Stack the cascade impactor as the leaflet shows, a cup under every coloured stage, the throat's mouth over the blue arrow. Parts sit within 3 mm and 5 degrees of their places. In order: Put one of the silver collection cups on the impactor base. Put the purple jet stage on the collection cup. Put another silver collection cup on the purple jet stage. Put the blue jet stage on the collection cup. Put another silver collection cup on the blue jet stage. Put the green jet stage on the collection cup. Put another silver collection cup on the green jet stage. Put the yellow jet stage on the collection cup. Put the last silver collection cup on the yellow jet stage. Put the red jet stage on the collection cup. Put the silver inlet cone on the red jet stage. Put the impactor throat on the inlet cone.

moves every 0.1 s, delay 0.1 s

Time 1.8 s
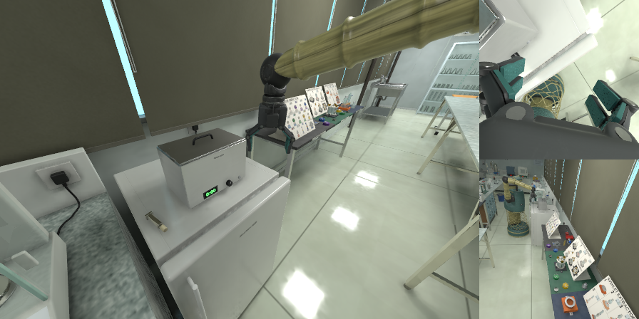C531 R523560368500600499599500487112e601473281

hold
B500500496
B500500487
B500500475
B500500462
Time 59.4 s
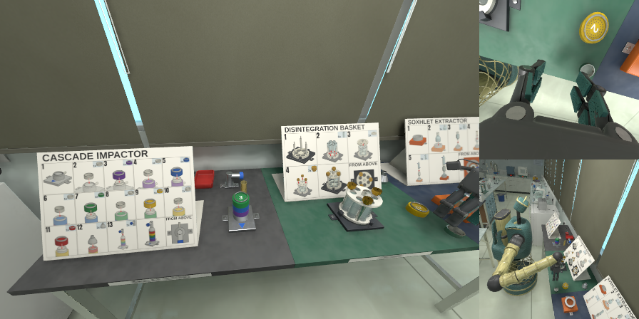C531 R657590326499600500600501510058e685572215

R535521507
R518524504
R506516502
hold
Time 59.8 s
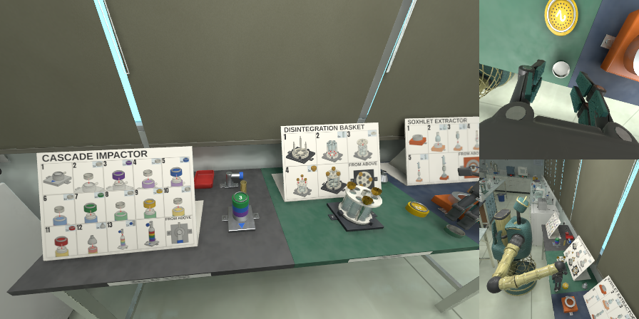C531 R671599329499600500600501509058e684576214

R498498500
hold
hold
hold
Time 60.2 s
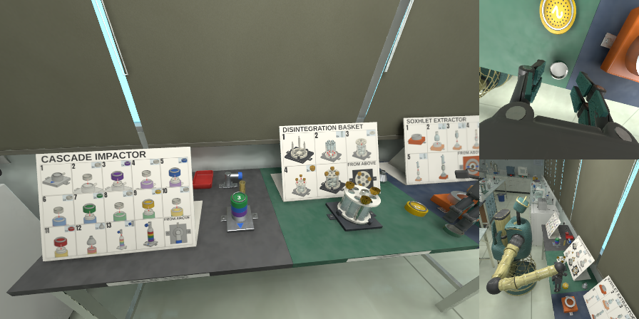C531 R671600329500600501600500509058e683576214

R498499501
R497499501
hold
hold
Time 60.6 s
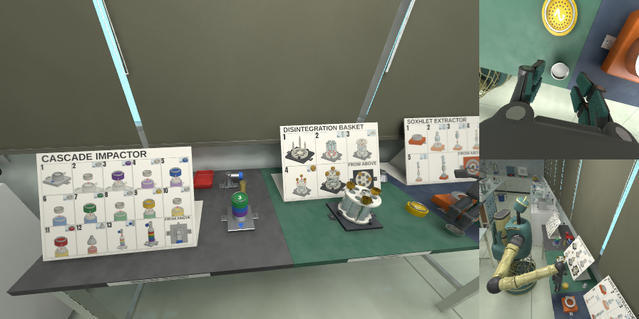C531 R671599329500600500600500509058e684575214

hold
R502503500
R501513501
R499522502
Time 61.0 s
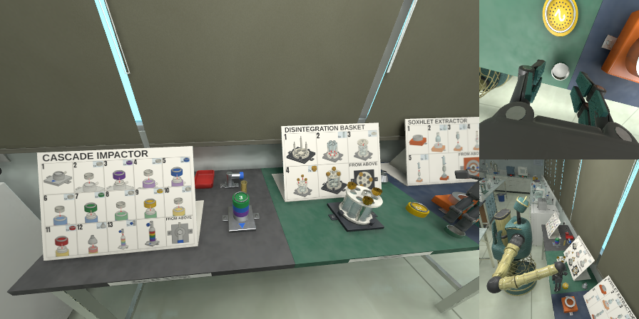C531 R672600329500600500600500509058e685576214

R498522502
R499516501
R499508500
hold
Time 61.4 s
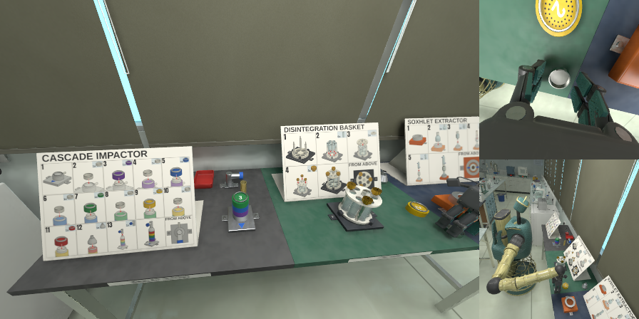C531 R671609330500600500600500509058e685578213

hold
R498499500500500500475
hold
hold
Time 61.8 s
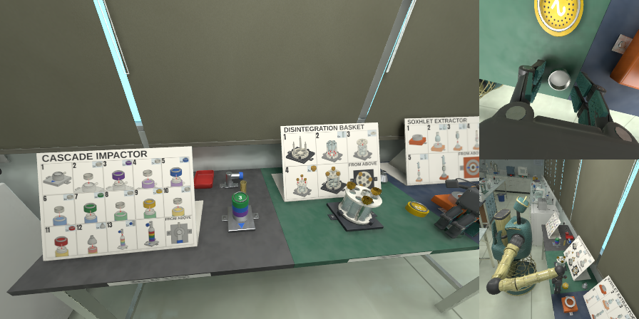C531 R671609330500600500600500509054e684579213

hold
hold
R500500500500500500494
hold
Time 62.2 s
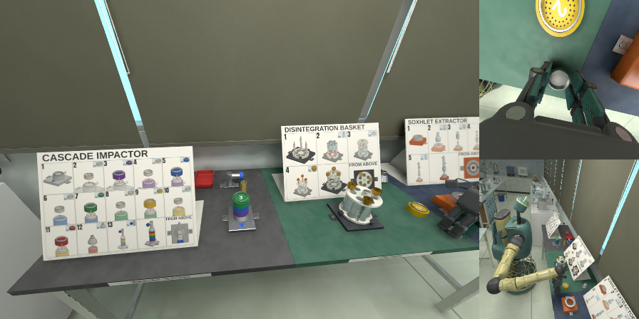C531 R672609330500600500600500509037e685579213

hold
hold
R494488498
R485478497
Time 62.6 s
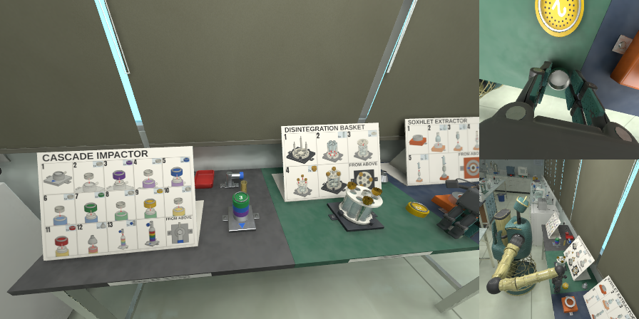C531 R672609330500600500600500509037e685579213

R469476495
R455481492
R447485491
R444488490
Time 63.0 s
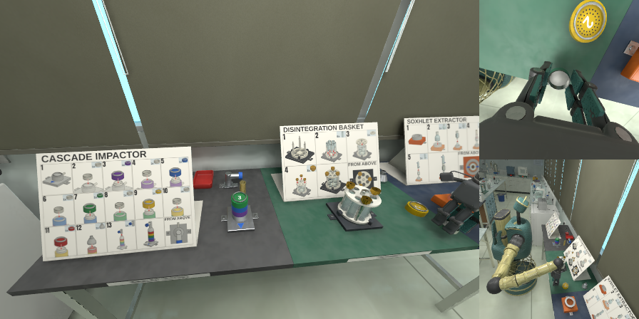C531 R656600327501600501600499509037e683576214

R444490490
R445490490e500489508
R447491490
R446493490
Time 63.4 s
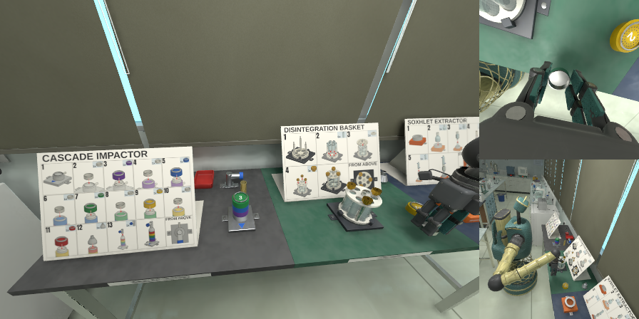C531 R635596322501600500600499509037e685570217

R448492490
R448491490
R446491490
R446491491
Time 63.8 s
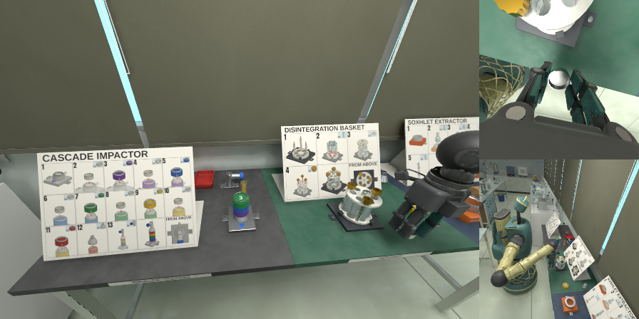C531 R612593318501600500600499509037e684560223

R446491493
R445490496
R445490500e482454533
R445490504e479454536
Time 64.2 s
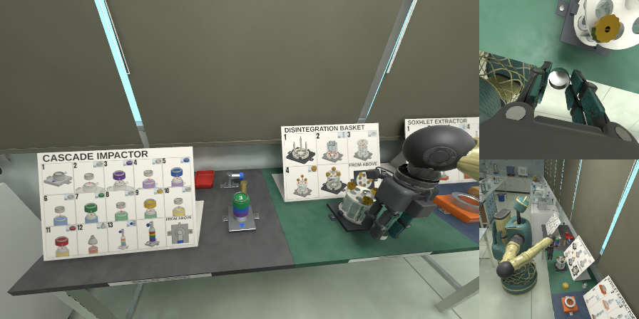C531 R589589315501600500600499509037e679542233

R446491509e474453539
R447491513e470454541
R447491516e467457542
R448491518e464460542
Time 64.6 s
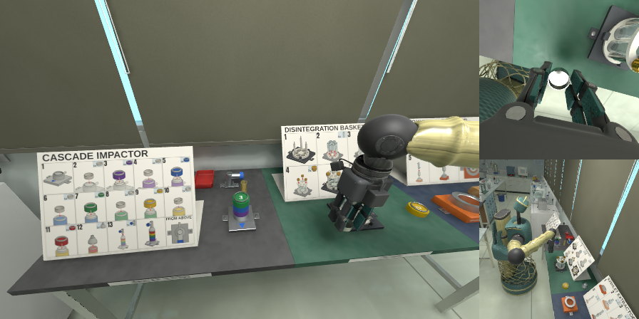C531 R567585319501600500600499509037e668521250

R449491520e462464541
R449491521e460468540
R449491520e459472538
R449491520e458475537
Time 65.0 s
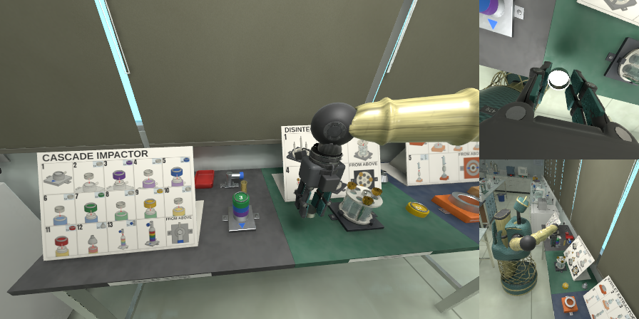C531 R545582327501600500600499509037e651505268

R448491520e457478536
R448491521e456480534
R448491520e455483532
R449492520e455486530
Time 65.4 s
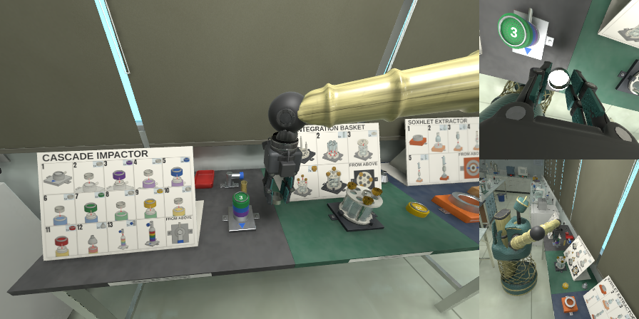C531 R523578335501600500600499509037e632494284

R449495520e454489529
R451499520e456492528
R465510515
R480518508
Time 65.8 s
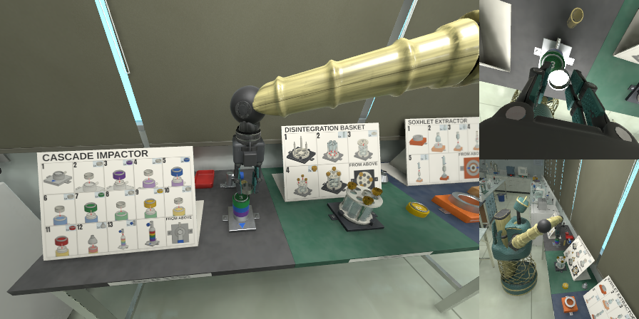C531 R503577343501600499600499509037e612489296

R493514503
hold
hold
hold
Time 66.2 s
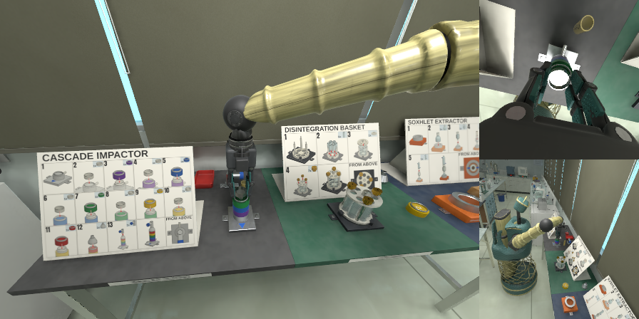C531 R500582344500600500600500509037e607490300

R499500500
hold
R500500500
R501500500
hold
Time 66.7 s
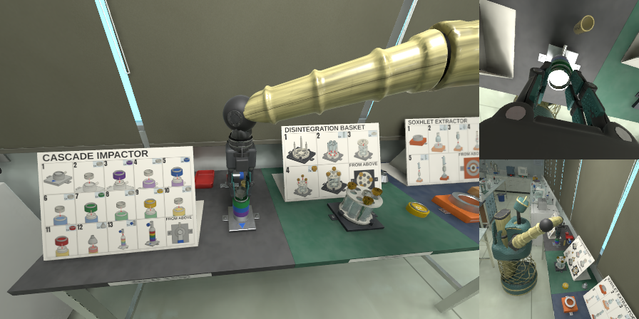C531 R500582344500600500600500509037e607489300

hold
hold
R500504499
R501507499
R501507499
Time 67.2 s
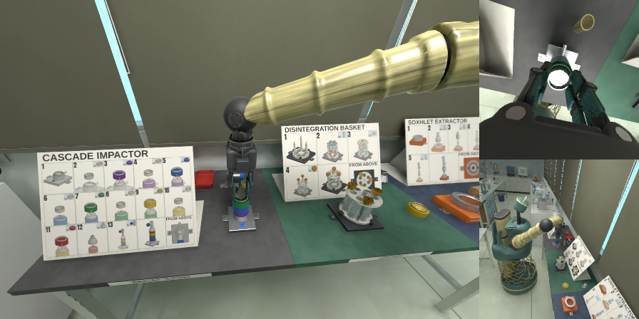C531 R500583344500600500600500509037e607490300

R500506500
R500505500e501504504
R499504500500500500521
R500502500
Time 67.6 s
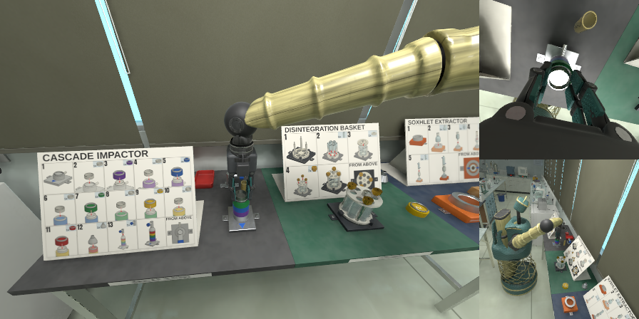C531 R500586344500600500600500509037e607491302

hold
hold
hold
hold
R506488500
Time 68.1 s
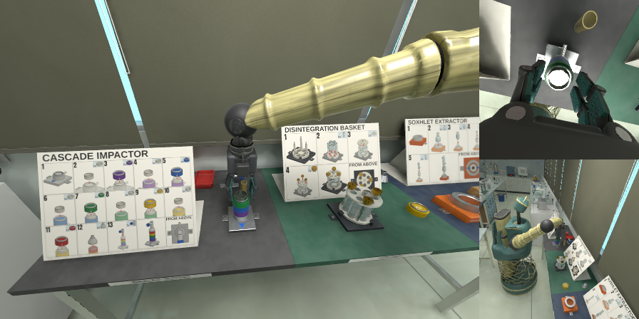C531 R500586344500600500600500509058e607491302

R515478501500500500516
R533479501e531503481
R548488501e543511478
R556495502e547515475
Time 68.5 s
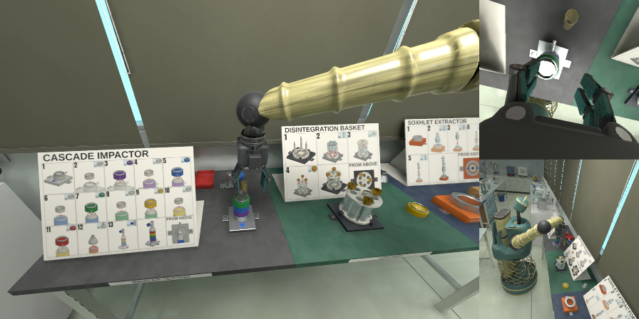C531 R511579344500600500600500509074e614491297

R556497502e545516473
R555498502e543517473
R556499502e541518472
R557499502e539520471
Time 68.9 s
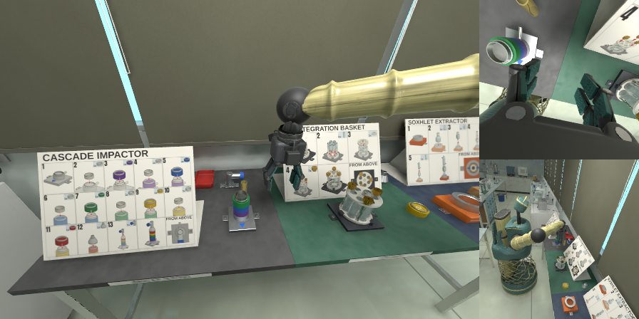C531 R537577345499600500600501509074e639500282

R557499502e537521471
R557499502e535522471
R556499503e532522471
R556498503e529523471
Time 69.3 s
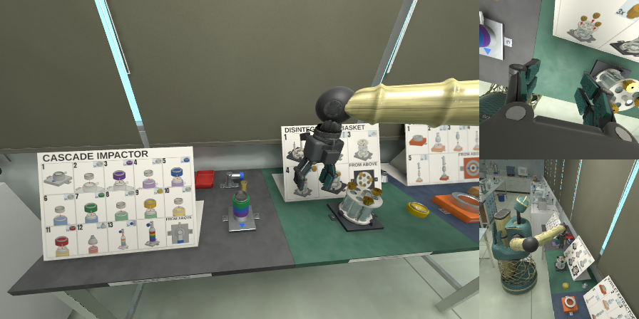C531 R559577346499600500600501509074e651508272

R557498502e527524471
R556499502e525524472
R556499502e523524474
R556498502e521525475
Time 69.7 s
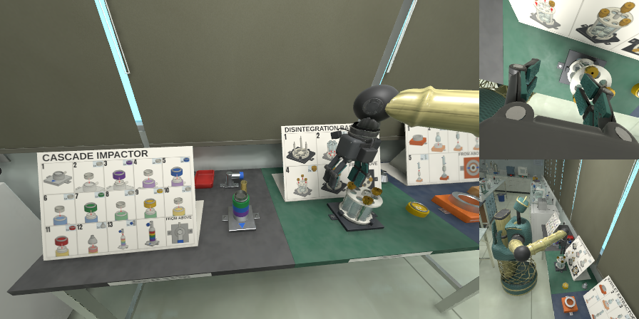C531 R583576347499600500600501509074e664518260

R557498502
R557499503
R556498503
R556498502e512521481
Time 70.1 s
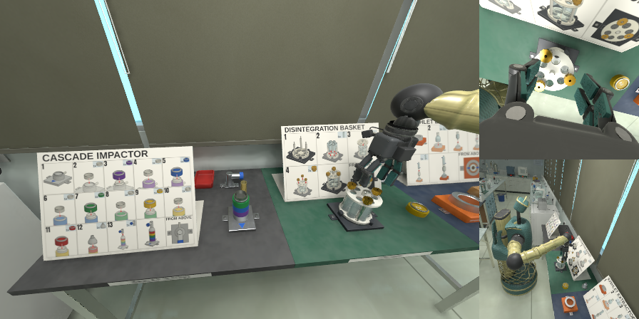C531 R607575348499600500600501509074e672529249

R556498502e511521483
R556499502e509518485
R556499503e508517487
R556500503e507516489
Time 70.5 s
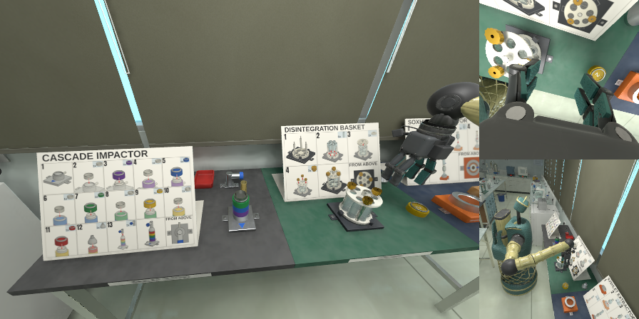C531 R632575349499600500600501509074e677538240

R556504502e506515490
R552515502e506517490
R546527502e506520492
R534539502
